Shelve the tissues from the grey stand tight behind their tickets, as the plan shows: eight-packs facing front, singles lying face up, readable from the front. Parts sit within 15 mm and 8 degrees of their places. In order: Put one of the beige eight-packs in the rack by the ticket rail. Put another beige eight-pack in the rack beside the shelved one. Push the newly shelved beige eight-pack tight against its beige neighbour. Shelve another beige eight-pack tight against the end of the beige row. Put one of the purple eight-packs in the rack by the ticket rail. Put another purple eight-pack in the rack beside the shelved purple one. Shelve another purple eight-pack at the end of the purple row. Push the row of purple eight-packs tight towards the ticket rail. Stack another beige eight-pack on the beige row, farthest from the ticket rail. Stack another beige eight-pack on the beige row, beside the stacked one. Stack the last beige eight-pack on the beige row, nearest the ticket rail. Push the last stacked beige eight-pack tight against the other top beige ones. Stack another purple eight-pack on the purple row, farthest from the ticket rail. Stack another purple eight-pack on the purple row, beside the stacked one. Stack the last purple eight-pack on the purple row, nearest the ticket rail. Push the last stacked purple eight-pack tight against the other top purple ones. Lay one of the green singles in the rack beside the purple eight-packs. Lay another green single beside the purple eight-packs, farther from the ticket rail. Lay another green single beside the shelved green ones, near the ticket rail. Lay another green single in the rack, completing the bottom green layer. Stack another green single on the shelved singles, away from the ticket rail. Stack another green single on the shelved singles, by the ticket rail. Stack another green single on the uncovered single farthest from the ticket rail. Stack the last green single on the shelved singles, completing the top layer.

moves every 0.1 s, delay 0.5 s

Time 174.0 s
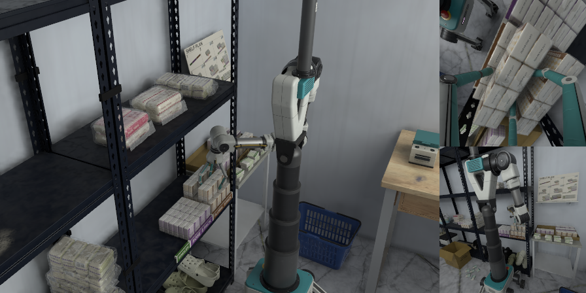C529 R486832755484598509414482547082t500446699i539523699m463522699e588765752

R501485498504500506500
R502480497505500508500
R503478497505499509500
R503478497505499509500
R503479497505499508500
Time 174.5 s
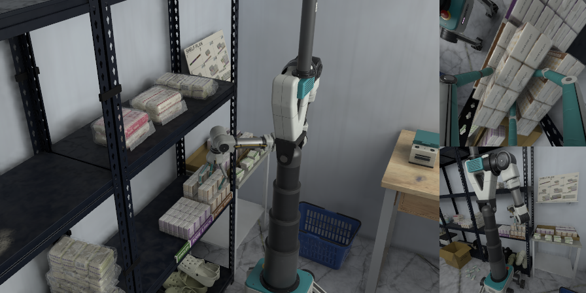C529 R486832755484598509414482547082t500446699i539523699m463522699e588765752

R501484497
R499490498502500504500
R493495503
R485498507
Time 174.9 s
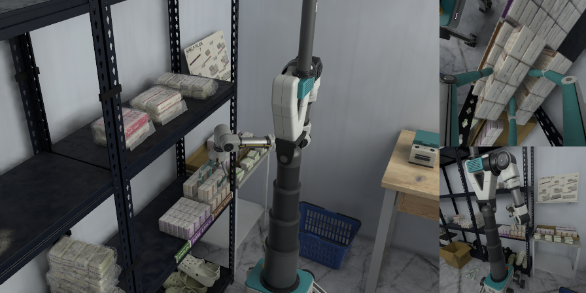C529 R485826754476596513415473546082t500446699i539523699m463522699e592765752

R479498511
R478499511t500501500
R483498508
R491498504
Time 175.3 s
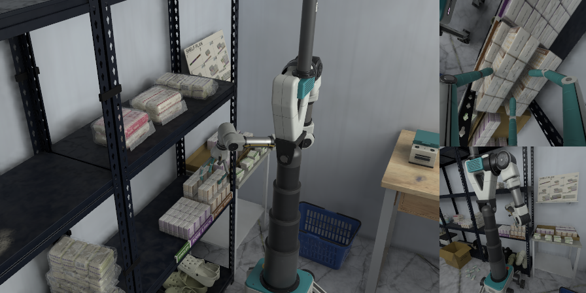C529 R485822754470594517417466544082t500446699i539523699m463522699e596765752

R498491500
R503484497
R505478496
R506478496
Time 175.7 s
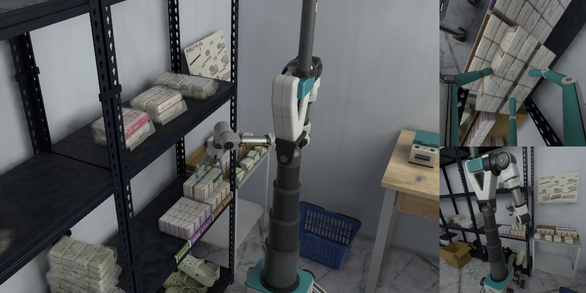C529 R480821757470594517417465545082t500446699i539523699m463522699e592765753

R505484497
R503490498
hold
hold
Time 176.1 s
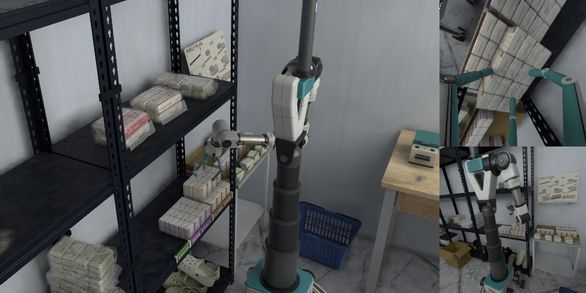C529 R478820758470594517417466545082t500446699i539523699m463522699e589764753

hold
hold
R514501491500496497500e509498506
R530502483501491494500e520497509
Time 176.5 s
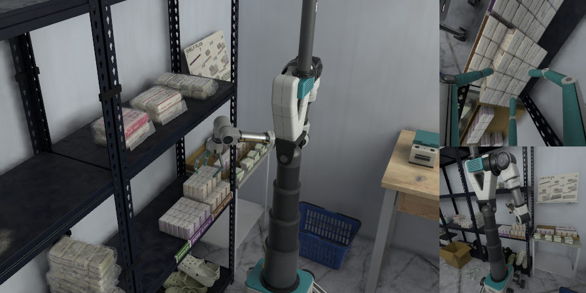C529 R480814757470594517417465545081t500447699i539523699m463522699e590764753

R549505474501484490500
R561505468500478487500
R569507465499473485500
R571507467499470484500
R573508477498468484500
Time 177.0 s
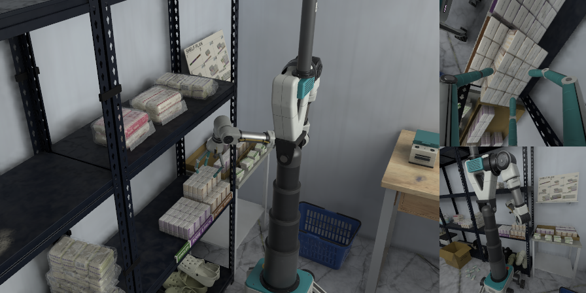C529 R480814757470594516417466544081t500447699i539523699m463522699e590764753

R573510490497467484500
R569511512496465485500
R563512531496464487500
R555511549497463490500
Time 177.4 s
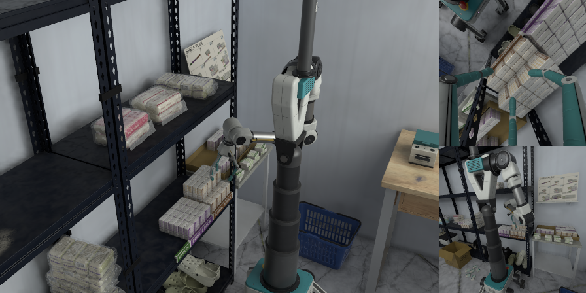C529 R500817747480597511405478522081t500447699i539523699m463522699e600763757

R547511558498462494500
R537508556499466497500
R527506548499472498500
R517503531500482499500
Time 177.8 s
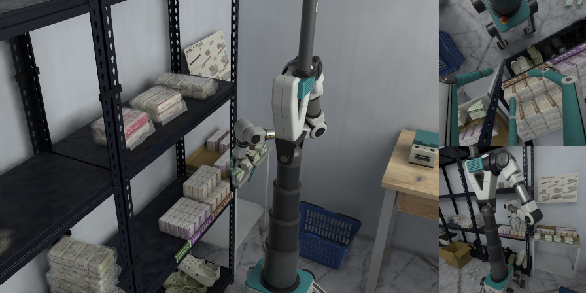C529 R523820744493600504401494487081t500447699i539523699m463522699e613757766

hold
hold
hold
hold
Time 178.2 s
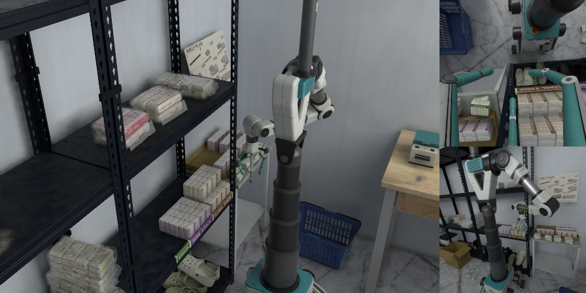C529 R538824761499600500413500450081t500447699i539522699m463522699e624742786

hold
B500497500
B500489500
B500477500
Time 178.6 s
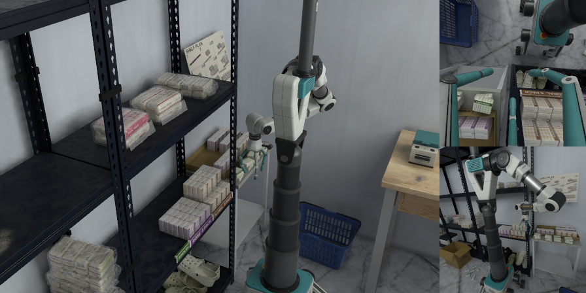C529 R541825767500600500420500440081t500447699i539522699m463522699e626735793

B501466500
B501456500
B501448500
B501442500
B501440500
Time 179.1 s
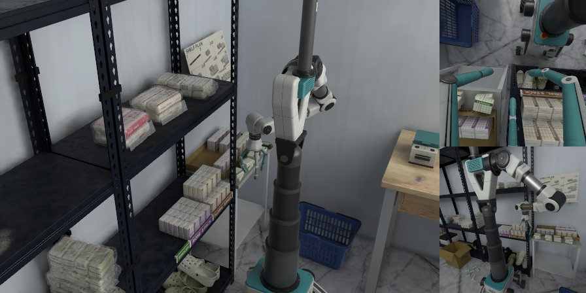C529 R542824768500600500420501440081t500447699i539522699m463522699e627734794

B501440500
B501442500
B501445500
B501451500
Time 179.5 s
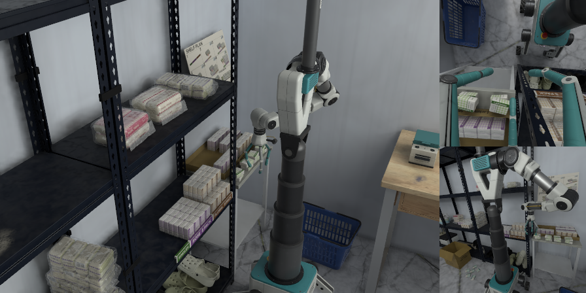C529 R550824783500600501420501440081t500447699i539522699m463522699e636734810

B501459500
B501469500
B500480500
hold
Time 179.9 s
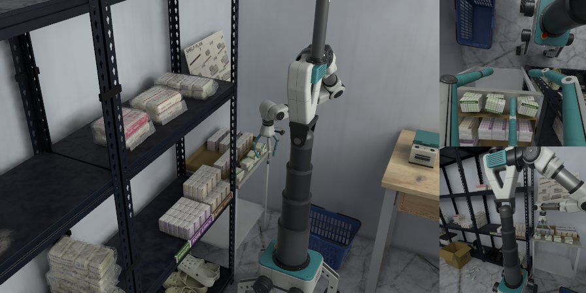C529 R561825805500600500420500440081t500447699i539522699m463522699e647734833

hold
hold
hold
hold
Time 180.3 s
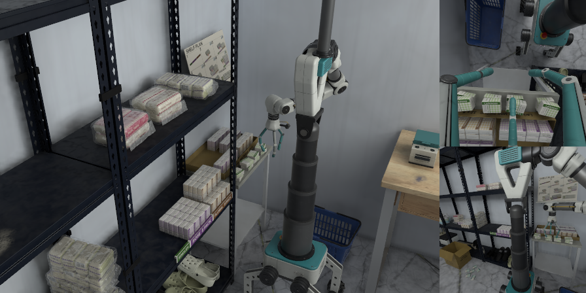C529 R570825823500600500420500440081t500447699i539522699m463522699e655735849

hold
hold
hold
hold
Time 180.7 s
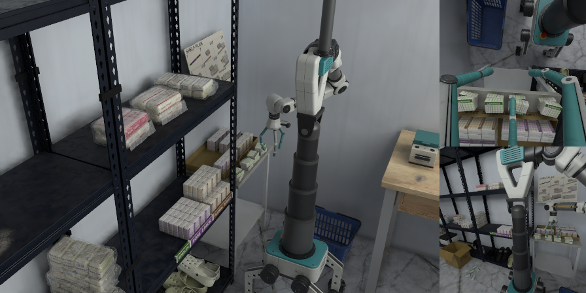C529 R571824824500600500420500440081t500447699i539522699m463522699e655736850

hold
hold
R492501512500495500500t500503500i505503500m494504500
R482503526500489500500
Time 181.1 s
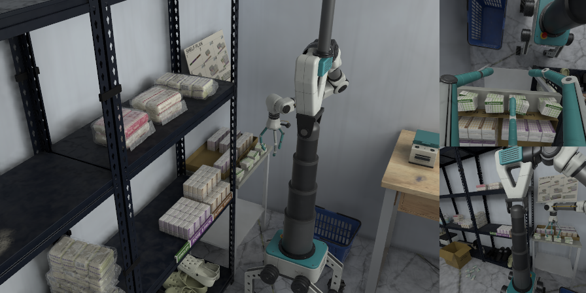C529 R571824825500600500420500440081t500447699i539522699m463522699e656734851

R471506544500480500500
R463508555500473500500
R459509562500467500500
R457509564500463500500
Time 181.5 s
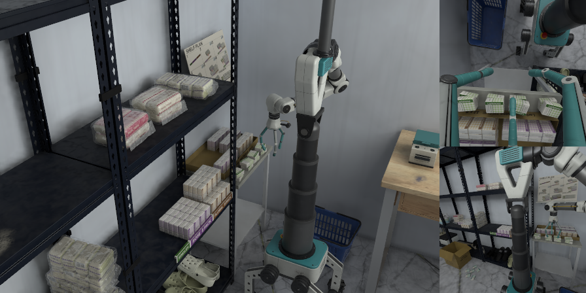C529 R571825825500600500420500440082t500447699i539523699m463522699e656734851

R457509566500461501500
R457509566500460501500
R457509566500461501500
R457508566500464501500
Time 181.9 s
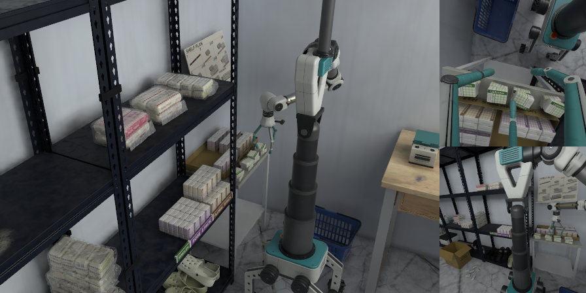C529 R563827838501600500435500424088t500449699i544525699m457525699e650733855

R457508565501471501500
R458508563501478501500
R464506554501486500500
R471505543
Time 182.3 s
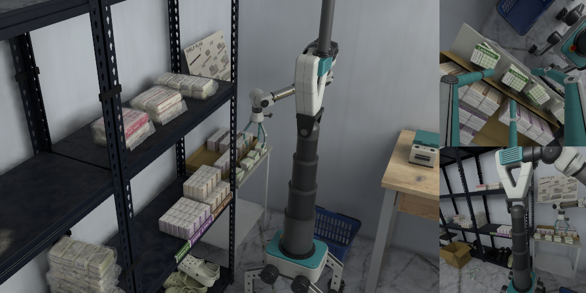C529 R549831859501600500471500404088t500449699i544525699m457525699e638730861

R482502526
R491500513
R497499505501500501500
hold
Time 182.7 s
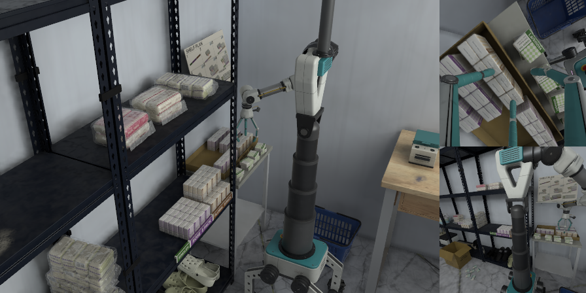C529 R538834877500600499499499400088t500449699i544525699m457525699e623730864

hold
hold
R501506499
R501513499
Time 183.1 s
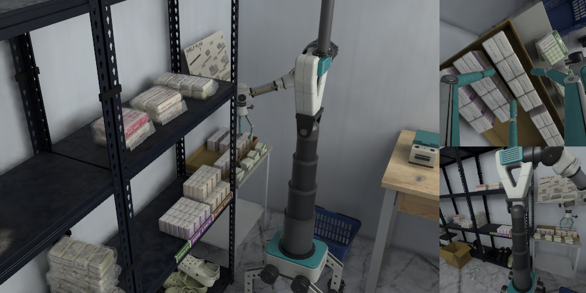C529 R530835889501600500505499400088t500449699i544525699m457525699e613730863

R501519499
R501520499
R501515499
hold
hold
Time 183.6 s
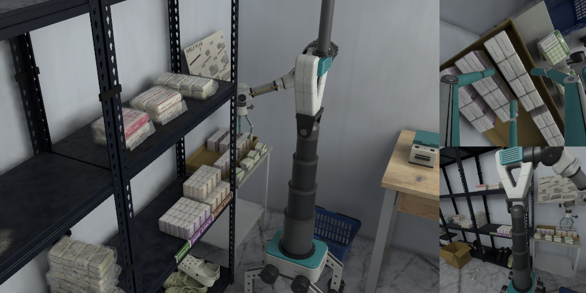C529 R530835889500600500505500400088t500449699i544525699m457525699e613730863

hold
hold
hold
Rt500513500i487493500m510494500
